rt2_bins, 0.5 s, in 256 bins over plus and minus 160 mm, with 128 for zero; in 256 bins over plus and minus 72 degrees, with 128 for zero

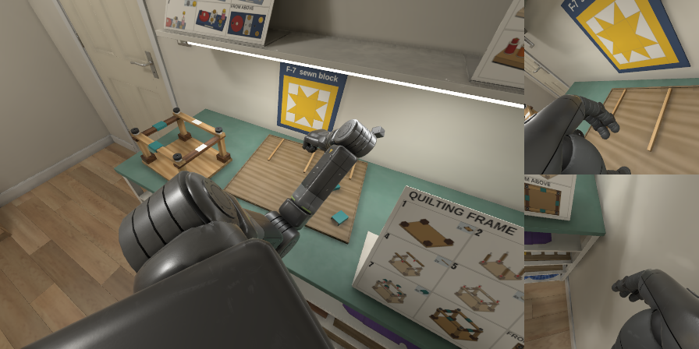R 278 -377 203, -25 4 -97, 95 -16 -26, 96, tips 15 -12 123, 21 106 124, 4 106 125, -13 107 122, -28 104 102. L 446 468 148, 3 20 -98, -13 -97 -21, 43, tips 15 -17 124, 24 -75 125, 6 -76 125, -10 -40 66, -21 -39 59. Base. Head 62 46. Camera 30 70 618, 32 62 -72, 88 -47 0

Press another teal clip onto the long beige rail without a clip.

0 128 128 128 128 128 128 0 128 128 128 128 128 128 128 128 128 128 128 128 128 128 128 168 86 71 112 131 121 141 128 128 128 128 128 128 128 128 128 128 128 128 128 128 128 128 128 128 128 128
